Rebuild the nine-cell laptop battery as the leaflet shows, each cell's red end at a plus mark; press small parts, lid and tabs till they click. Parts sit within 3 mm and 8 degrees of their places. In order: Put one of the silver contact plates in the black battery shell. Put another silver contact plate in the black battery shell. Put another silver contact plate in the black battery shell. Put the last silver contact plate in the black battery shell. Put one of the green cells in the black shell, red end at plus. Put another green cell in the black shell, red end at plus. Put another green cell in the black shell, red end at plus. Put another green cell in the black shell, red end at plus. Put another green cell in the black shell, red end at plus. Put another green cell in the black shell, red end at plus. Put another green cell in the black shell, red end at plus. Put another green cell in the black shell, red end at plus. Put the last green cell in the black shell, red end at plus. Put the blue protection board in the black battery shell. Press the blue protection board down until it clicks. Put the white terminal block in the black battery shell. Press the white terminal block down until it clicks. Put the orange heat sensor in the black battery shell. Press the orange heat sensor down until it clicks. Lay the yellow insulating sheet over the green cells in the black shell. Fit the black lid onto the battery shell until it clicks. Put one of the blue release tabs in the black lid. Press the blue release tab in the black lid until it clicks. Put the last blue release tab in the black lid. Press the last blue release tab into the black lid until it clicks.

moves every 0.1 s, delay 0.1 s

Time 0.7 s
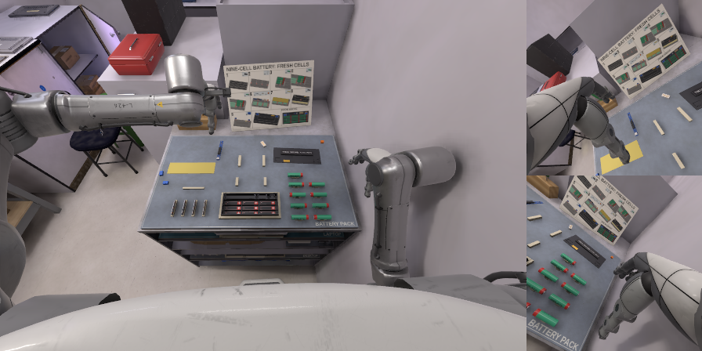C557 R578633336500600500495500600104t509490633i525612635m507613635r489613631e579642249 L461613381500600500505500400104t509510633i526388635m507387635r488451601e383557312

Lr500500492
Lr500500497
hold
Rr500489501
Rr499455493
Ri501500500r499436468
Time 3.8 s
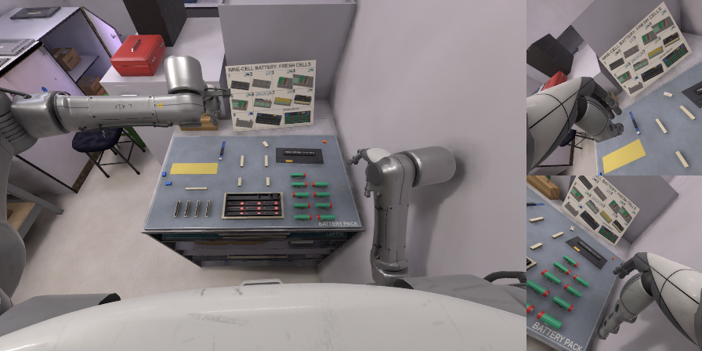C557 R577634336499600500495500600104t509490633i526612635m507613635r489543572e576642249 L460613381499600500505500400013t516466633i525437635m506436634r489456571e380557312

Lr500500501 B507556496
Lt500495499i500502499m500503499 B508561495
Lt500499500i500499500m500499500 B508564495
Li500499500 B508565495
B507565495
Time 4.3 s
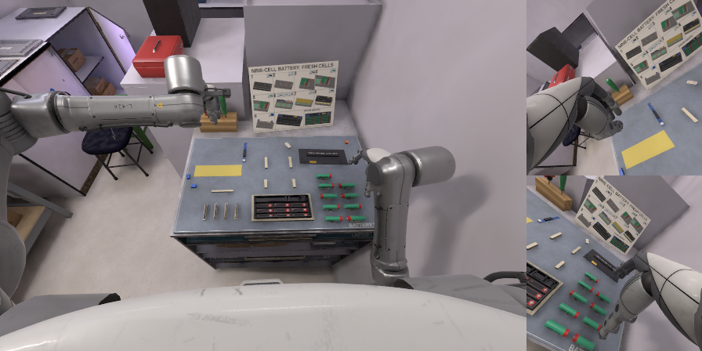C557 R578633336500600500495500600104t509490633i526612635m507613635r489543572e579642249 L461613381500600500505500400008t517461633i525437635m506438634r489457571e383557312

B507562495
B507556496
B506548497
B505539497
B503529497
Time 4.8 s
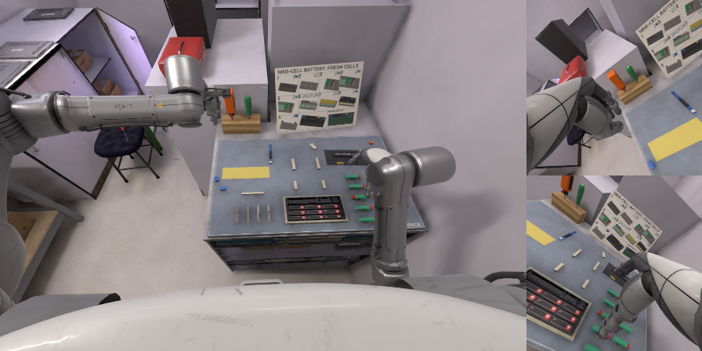C557 R578633336501600500495500600104t509490633i526612635m507613635r489543572e580642249 L461613381501600500505500400012t516463634i525435635m506435635r489457571e385557312

B502517498
hold
hold
hold
hold
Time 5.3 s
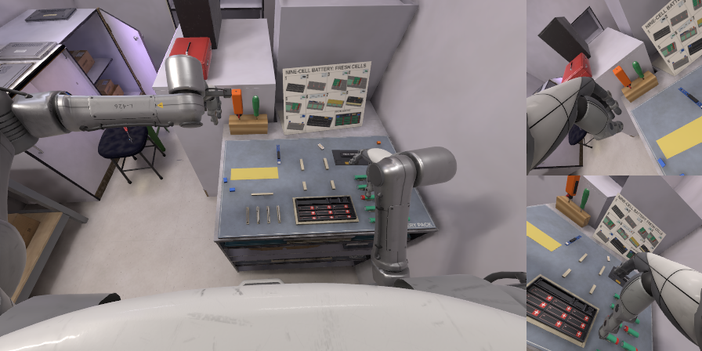C557 R578633336500600500495500600104t509490633i526612635m507613635r489543572e579642249 L462613381500600500504500400012t516463634i525435635m506435635r489457571e384557312

hold
hold
hold
hold
hold
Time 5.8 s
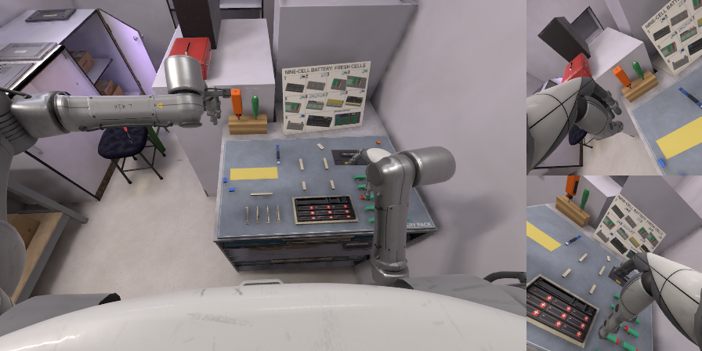C557 R578633336500600500495500600104t509490633i526612635m507613635r489543572e579642249 L461613381500600500505500400012t516463634i525435635m506435635r489457571e383557312

R513505506e521495499 L506510486501508500500
R526510514e533492499 L511523473501516500500
R539515520 L516534462502524500500
R546518525 L519540456502531499500
R550519528 L520544452502536499500
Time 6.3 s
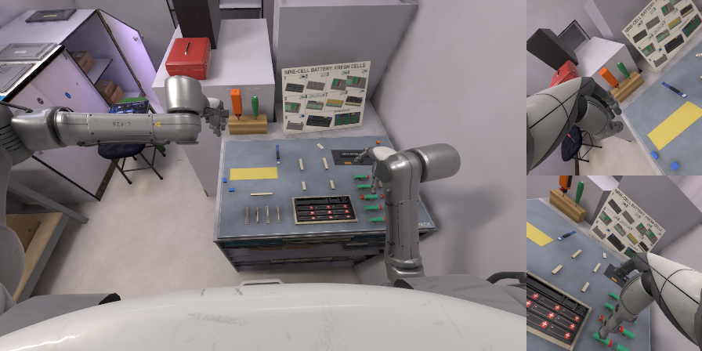C557 R587637342500600499495501600104t509490633i526612635m507613635r489543572e589640249 L465622372500600502483502401012t516463634i525435635m506435635r489457571e379562308

R550519528 L520544452503538498500e487519481
R547518525 L519544452502540497500
R542516522 L519545452501540497500
R534512518 L519545453501539497500
R524509513 L519545454501538496500
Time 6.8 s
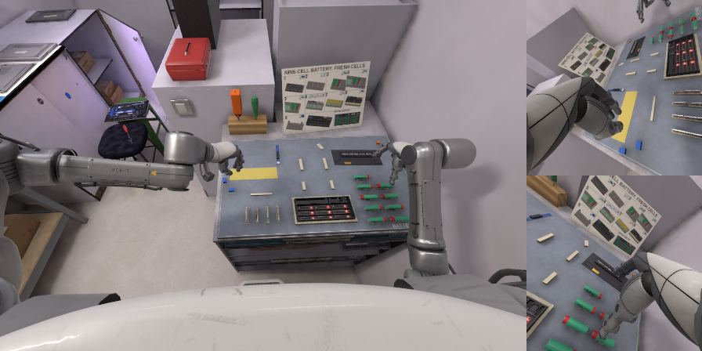C557 R612648356500600499495501600104t509490633i526612635m507613635r489543572e600634255 L476646347504600505424506436012t516463634i525435635m506435635r489457571e374573300

R513504507 L517544458500534496500
L514541464500529497500
R501499499 L509535475500523498500
R500499498 L505528486499516498500
L502516494499508499500
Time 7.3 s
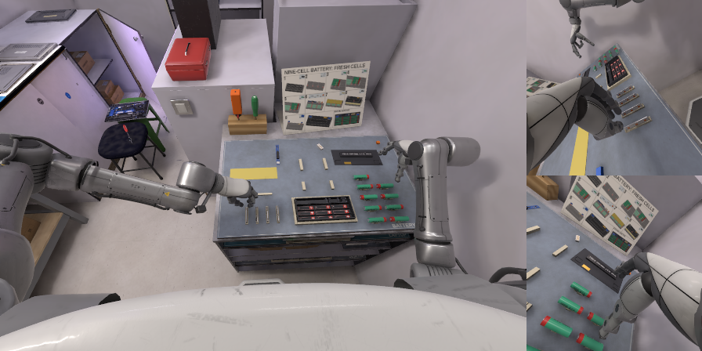C557 R619650360500600500495500600104t509490633i526612635m507613635r489543572e603633257 L485668327511599502401511488012t516463634i525435635m506435635r489457571e382576306

hold
L499500499
hold
hold
hold
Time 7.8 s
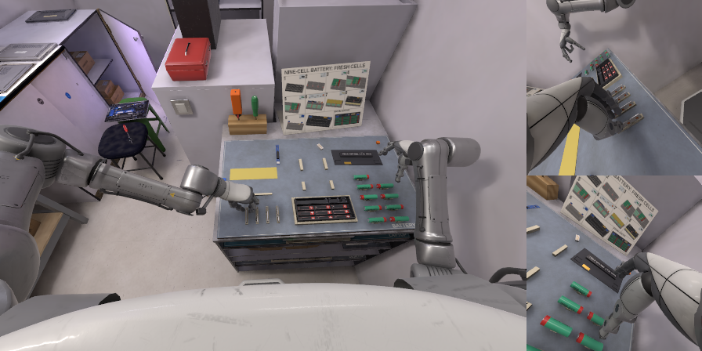C557 R619650360500600500495500600104t509490633i526612635m507613635r489543572e603633257 L485672326512599500401512495012t516463634i525435635m506435635r489457571e385576309

R499498499
L499500500
hold
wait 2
R499499499 L499501492
L499504488
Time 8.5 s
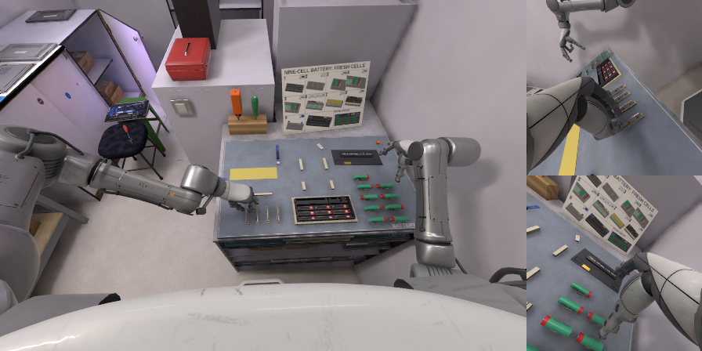C557 R619650360500600500495500600104t509490633i526612635m507613635r489543572e603633257 L485672326512599500401512495012t516463634i525435635m506435635r489457571e385575309

L499508491
L499511495
L499510498
L500506499
L500502499
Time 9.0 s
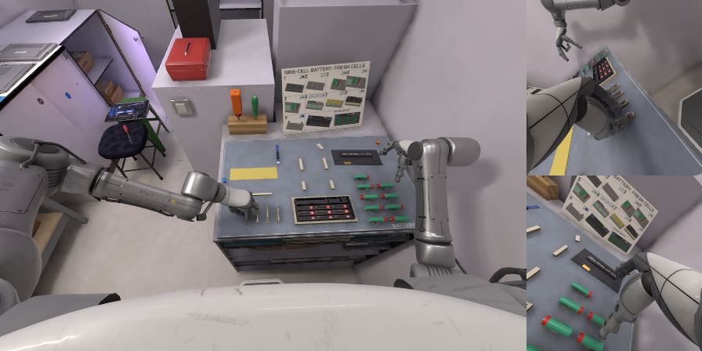C557 R619650360500600500495500600104t509490633i526612635m507613635r489543572e603633257 L485677323512599500401512495012t516463634i525435635m506435635r489457571e384580306

hold
hold
Li500501500m500501500
Lt501497500i500504500m500504500
hold
Lt501497500i500505500m500505500
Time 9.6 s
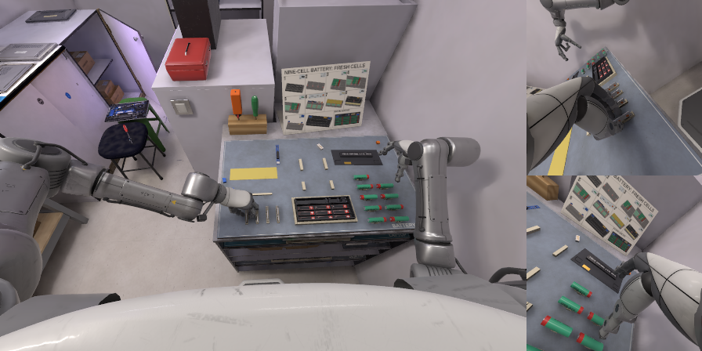C557 R619650360500600500495500600104t509490633i526612635m507613635r489543572e603633257 L485678323512599500401512495011t516463634i525436635m506436635r489457571e384581306

Lt500497500i500505500m500505500
Lt500497501i500505500m500505500
Li500505500m500505500
Lt501496500
Li500501499m500501499
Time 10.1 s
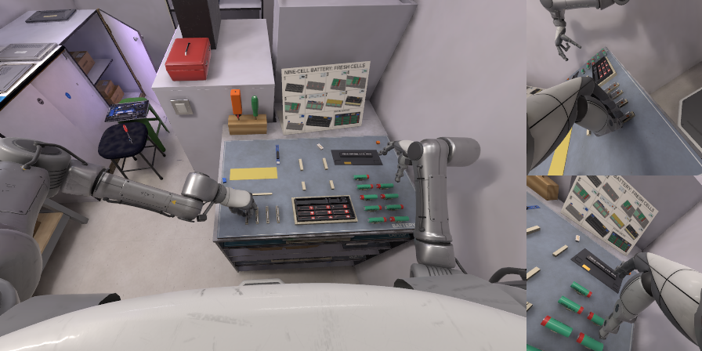C557 R619650360500600500495500600104t509490633i526612635m507613635r489543572e603633257 L485678323512599500401512495000t517459635i526443636m506443636r489457571e384581306

Lt501492497i499502498m500502498r500500498
Lt501488495i499504498m500504497r500500497
Lt501489495i498505498m500505497r500500497
L501497499t501490496i499506498m500506497r500500497
L506486499t501490497r500500497
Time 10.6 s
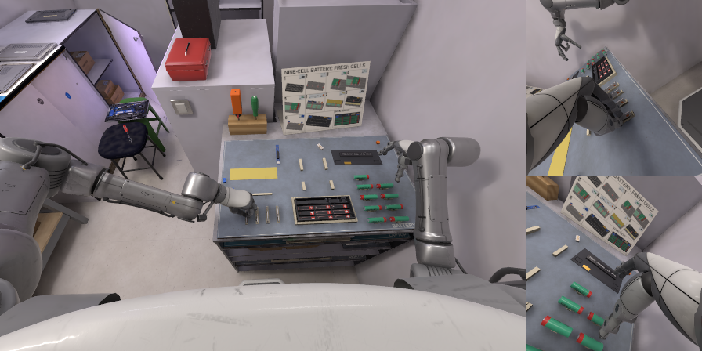C557 R619650360500600500495500600104t509490633i526612635m507613635r489543572e603633257 L485678323512599500401512495000t517457634i526443635m507443635r489456569e384581306

L514476500t501490497m499505498r500500497
L532476500500501500500t501489497r500500497
L550482501t501489496r500499497
L559488502501501500500t501489496r500499497e545507526
L561492502501502500500t501490496r500499497e550509524
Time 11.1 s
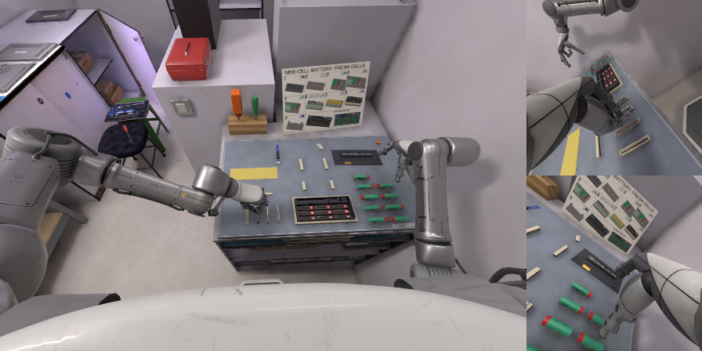C557 R619650360500600500495500600104t509490633i526612635m507613635r489543572e603633257 L498669323512599500401512496000t517457634i526444635m507444635r489456564e392579312

L561496501t501490496r500499498e552511520
L557498500t501490496
L547500500501501499500t501489497r500498499
L536502500501501499500t501489497
L520505500t501489497
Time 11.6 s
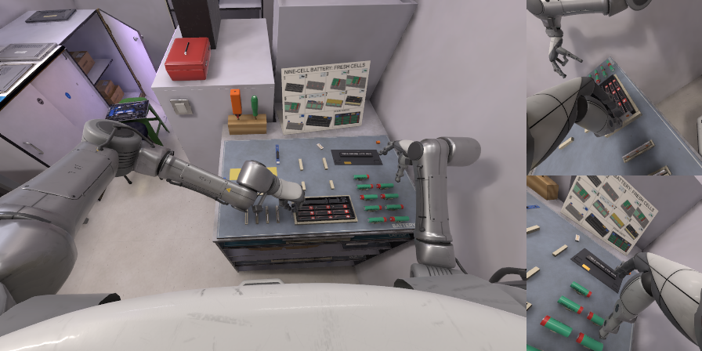C557 R618650360500600500495500600104t509490633i526612635m507613635r489543572e602633257 L529667324512599500401512499000t517457634i526444635m506444635r489454561e418584322

L506507500t501489496
L499506499t501489496
L498503499t501489496
L498501499t501490496
L499500499t501490496
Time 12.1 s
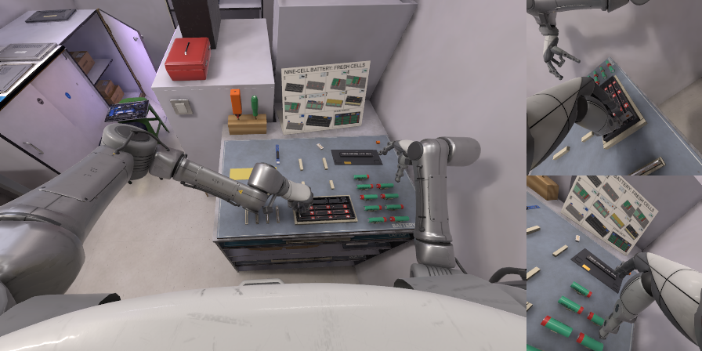C557 R618650360500600500495500600104t509490633i526612635m507613635r489543572e602633257 L534670325512599501401512499000t517457634i526444635m506444635r489453560e423587322

Lt501490496
Lt501489497
Lt501489497
Lt501489497
L498499498t501489496
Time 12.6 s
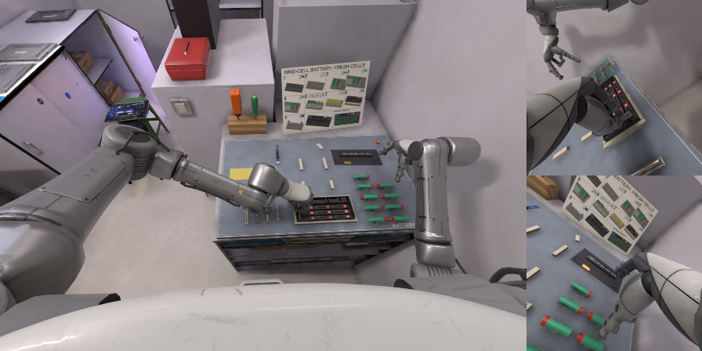C557 R618650360500600500495500600104t509490633i526612635m507613635r489543572e602633257 L534670325512599501401512499000t517457634i526444635m506444635r489453560e423587322

Lt501489496
Lt501489496
Lt501490496
Lt501490496
Lt501490496
L499500499t501489497
L499503499t501489497
L499505499t501489497
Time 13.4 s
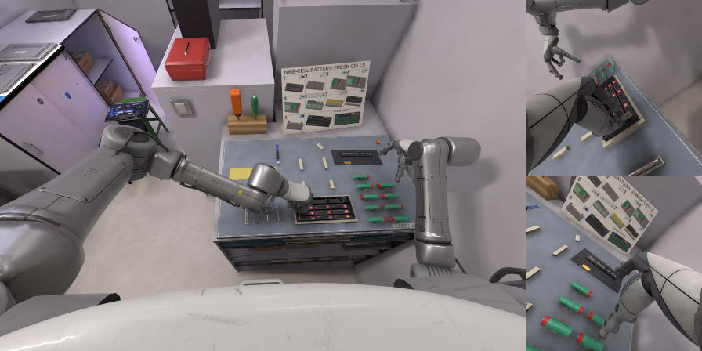C557 R618650360500600500495500600104t509490633i526612635m507613635r489543572e602633257 L534670325512599501401512499000t517457634i526444635m506444635r489453560e423588322

L499505499t501489496
L499504499t501489496
L500503499t501489496
L500502499t501490496
L499500499t501490496i498506498
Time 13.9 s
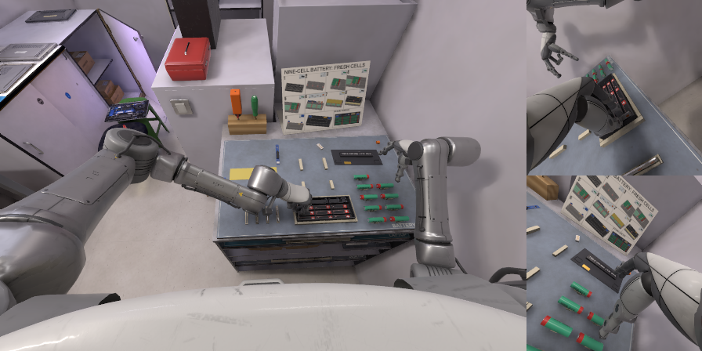C557 R618650360500600500495500600104t509490633i526612635m507613635r489543572e602633257 L534673325512599501401512499000t517457634i526444635m506444635r489453560e424589321

Lt501490496
Lt501489497
Lt501489497
Lt500494498i499503499m500502499
Lt500500499i500501500m500501500
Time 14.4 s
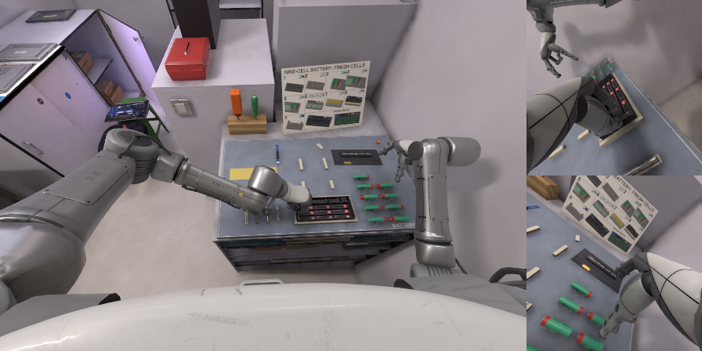C557 R618650360500600500495500600104t509490633i526612635m507613635r489543572e602633257 L534673325512599501401512499000t517458634i526444635m506444635r489453560e424590321

Lt500501500i500499500m500499500
hold
Lt500500499i500498500m500498500
Lt500501500
Lt499505500i500495500m500495500
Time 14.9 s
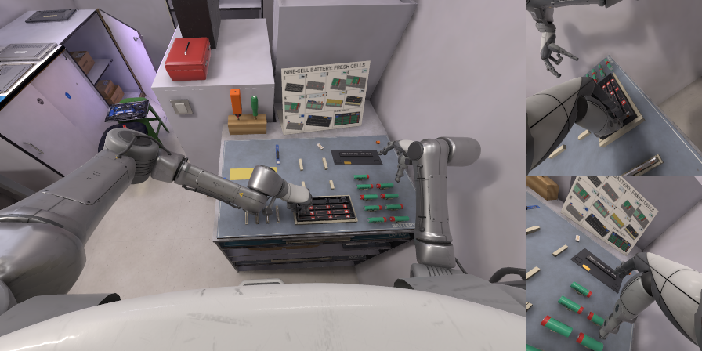C557 R618650360500600500495500600104t509490633i526612635m507613635r489543572e602633257 L534673325512599501401512499001t517459634i526443635m507443635r489453560e423590321

Li500494500m500494500r500502505
Li500494500m500494500r500503507
Lt500501500r500503507
Lr500501506
hold
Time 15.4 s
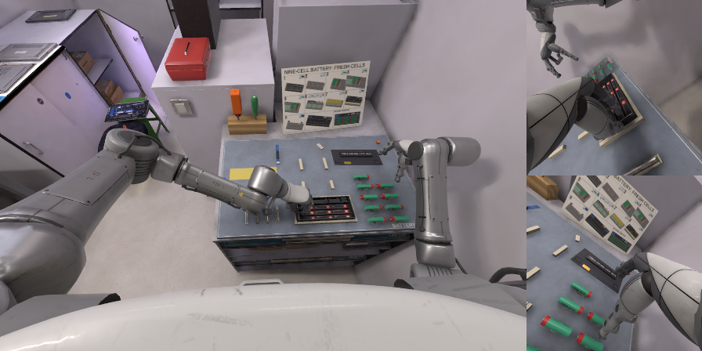C557 R618650360500600500495500600104t509490633i526612635m507613635r489543572e602633257 L534673325512599501401512499012t516464634i526436635m507436635r489456567e423590321

L496493499r500500503
L491480499
L478475499500499500500
L459482499
L445491500499499500500
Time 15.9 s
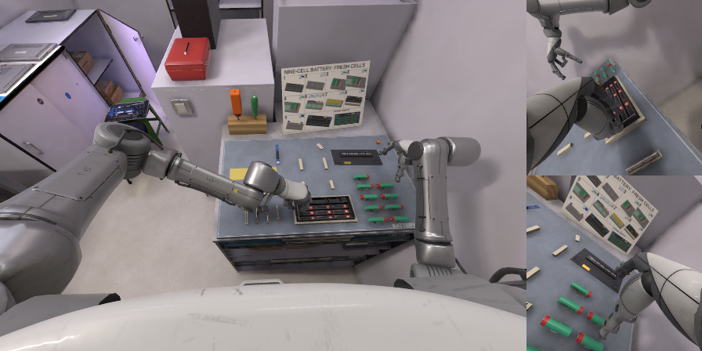C557 R618650360500600500495500600104t509490633i526612635m507613635r489543572e602633257 L530667325512599501401512498012t516464634i526435635m507435635r489457571e418585321

L439498500499499500500
L443503500499499500500
L449508499
L460513499500499500500
L475517500
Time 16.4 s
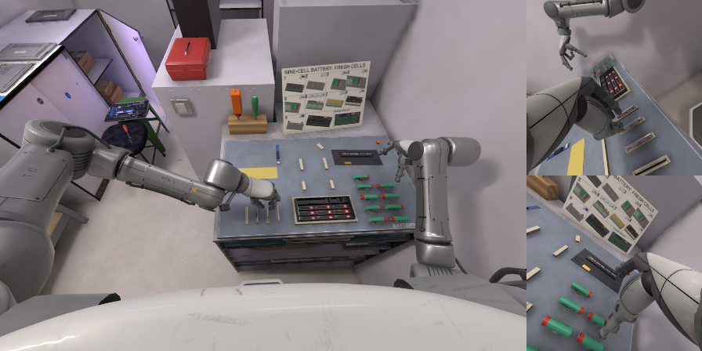C557 R619650360500600500495500600104t509490633i526612635m507613635r489543572e603633257 L501666325513599501401513496012t516464634i526435635m507435635r489457571e394578314

L488516499
L496508499499500501500
hold
hold
hold
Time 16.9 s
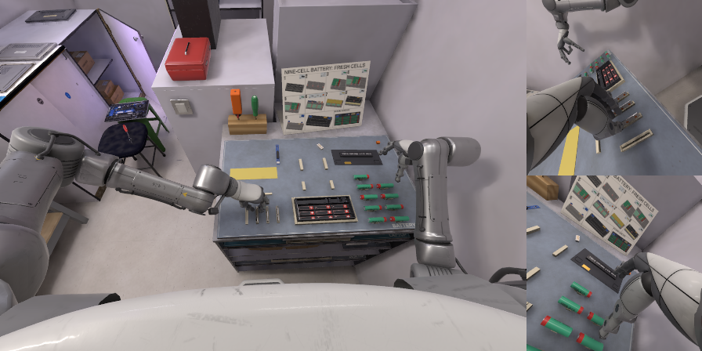C557 R619650360500600500495500600104t509490633i526612635m507613635r489543572e603633257 L494672326512599500401512495012t516464634i526435635m507435635r489457571e390579311

hold
hold
L500499499
hold
hold
L500499499
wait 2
L499502494
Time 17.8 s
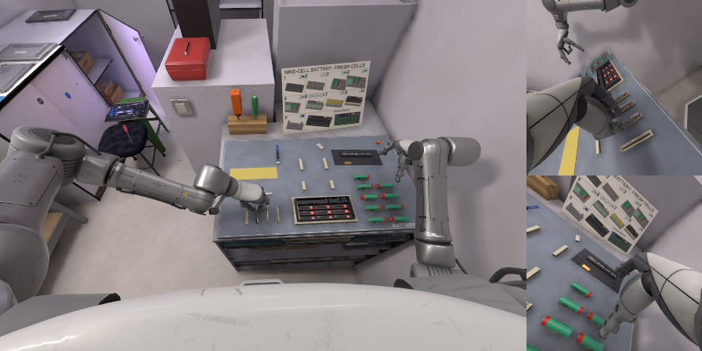C557 R619650360500600500495500600104t509490633i526612635m507613635r489543572e603633257 L495672326512599500401512495012t516464634i526435635m507435635r489457571e391579312

L500506490
L500509492
L499511496
L499509498
L499506499
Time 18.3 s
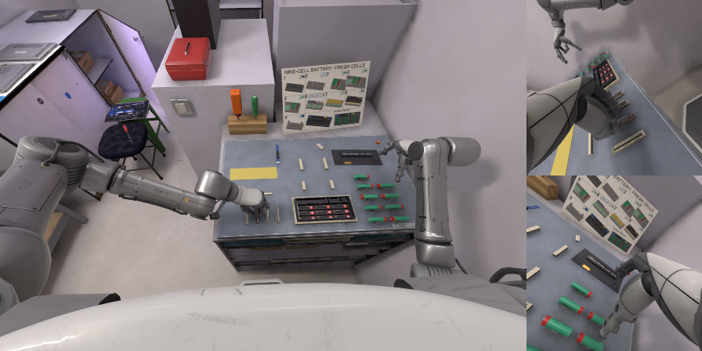C557 R619650360500600500495500600104t509490633i526612635m507613635r489543572e603633257 L495676323512599500401512495012t516464634i526435635m507435635r489457571e391583310

L499503499
hold
hold
hold
Lt500497500i500504500m500503500
Lt501496500i500505500m500505500
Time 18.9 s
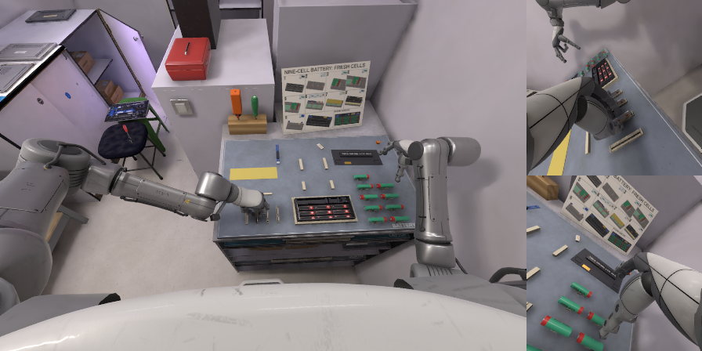C557 R619650360500600500495500600104t509490633i526612635m507613635r489543572e603633257 L495678323512599500401512495012t516464634i526435636m507435635r489457571e391585309

Lt501496500i500506500
L500499499t501496500i500506500m500505500
Lt501496500i500506500m500505500
Lm500505500
L502493499t500500499i499502499m500501500
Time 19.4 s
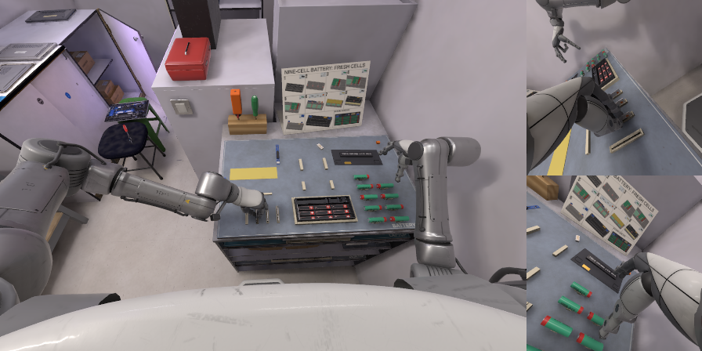C557 R619650360500600500495500600104t509490633i526612635m507613635r489543572e603633257 L495678323512599500401512495000t517459634i526443636m507443636r489457571e391585309

L507481500t500495498i499503498m500501498r500500499
L519476500t501490497i499504498m500503498r500500497
L536480500t501488496i499505498m500504497
L550485501501501500500t501489497r500500497e539502521
L555490501t501490497i498506498m499505498r500500497
